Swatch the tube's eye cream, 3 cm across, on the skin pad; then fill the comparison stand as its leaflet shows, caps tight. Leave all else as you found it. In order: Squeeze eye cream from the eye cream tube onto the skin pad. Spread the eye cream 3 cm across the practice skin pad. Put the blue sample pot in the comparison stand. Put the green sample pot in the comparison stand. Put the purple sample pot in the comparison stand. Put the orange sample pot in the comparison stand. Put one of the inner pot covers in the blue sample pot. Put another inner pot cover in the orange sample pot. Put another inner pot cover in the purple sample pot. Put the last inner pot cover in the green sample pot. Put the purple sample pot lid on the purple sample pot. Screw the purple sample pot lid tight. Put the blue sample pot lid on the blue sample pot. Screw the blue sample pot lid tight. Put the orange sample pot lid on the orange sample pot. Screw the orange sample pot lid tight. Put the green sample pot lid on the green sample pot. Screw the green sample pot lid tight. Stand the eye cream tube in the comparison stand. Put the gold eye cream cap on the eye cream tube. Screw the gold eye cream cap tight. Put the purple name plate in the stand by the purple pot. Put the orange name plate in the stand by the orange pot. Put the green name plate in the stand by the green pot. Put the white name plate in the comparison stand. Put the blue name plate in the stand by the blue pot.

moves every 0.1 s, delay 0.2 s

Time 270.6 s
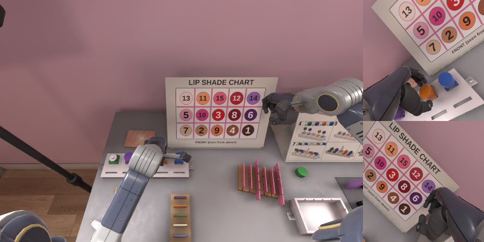C553 R581619341499600500479500598009t517530606i518564608m507543574r490540566l479539560e628580250 L485653319500600499519499402041t515481624i524426625m507425626r490460566l478461559e448635237 E500553

L499499500500484501500t500496500i500505500
Li500505500m500506500
Lt500498499i500501499m499502499
L499500499500502500500t500492498i499503499m499504498r500500498l501500499
Lt501486497i499505499m499506497r500500497l501500497
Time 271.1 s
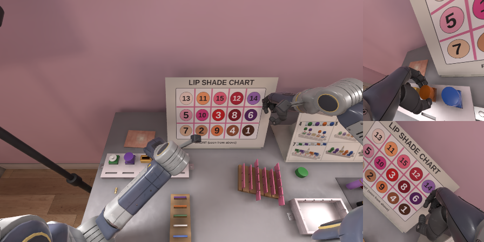C553 R581619341499600500479500598009t517530606i518564608m507543574r490540566l479539560e628580250 L485653319500600500557500418032t515478625i524431626m507430626r490460566l478461559e445634250 E500553

Lt501486497m500507498
Lt501486497i499507499m500508498r500500497
Lr500500497l501499498
L499500498499514500500t501484496i499508498m500509497l501499498
L499501498499533500500t500487497i499506498m500508497r500500497l500500498
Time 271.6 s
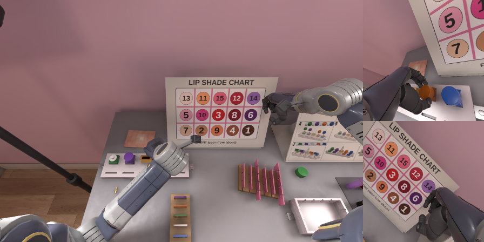C553 R581619341499600500479500598009t517530606i518564608m507543574r490540566l479539560e628580250 L485653319500600500555500417030t516476624i524431625m506430625r490460562l479461556e445634249 E500553

L499501498500544500500t500488498m500507498l500500498
L499500498501547500500t500486497i499506499m500507498r500499497l500500498
L498500499501547500500t500484496i499508498m500508497l500499498
L498500499501548499500m500509497r500499498l500499498
L498501500500549499500r500499498
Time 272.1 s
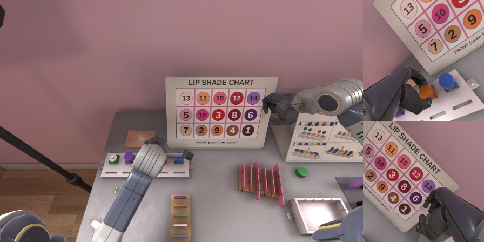C553 R581619341499600500479500598009t517530606i518564608m507543574r490540566l479539560e628580250 L485653319499600499490499400030t516476624i524431625m506430625r490460558l479460553e452634229 E500553

L498500500500551499500r500499499l500499499
L498500500500553499500
L499500500500554499500t499483496r499498499
L499500500500554500500
L499500500500554499500
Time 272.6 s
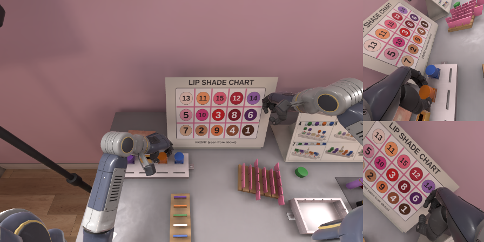C553 R581619341499600500479500598009t517530606i518564608m507543574r490540566l479539560e628580250 L485653319499600500413499451030t516476624i524432625m506431625r490458557l478458551e446635245 E500553

L499500500500553499500
L499500500500544500500
L499500499499532500500
L499500499499518499500t494484496
L499500499500507499500
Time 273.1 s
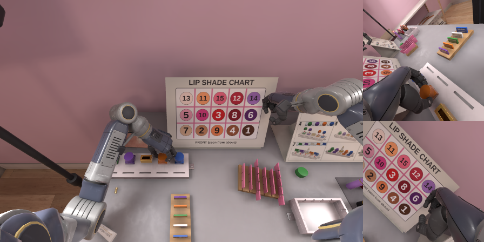C553 R581619341499600500479500598009t517530606i518564608m507543574r490540566l479539560e628580250 L485653319499600500408499538030t519476624i523431625m506431625r489457556l478458551e437628268 E500553

Lt492484496m500507498
hold
Lt491484495
Rt500497504i499503505m499500504
Rt500488513i500515514m499504520
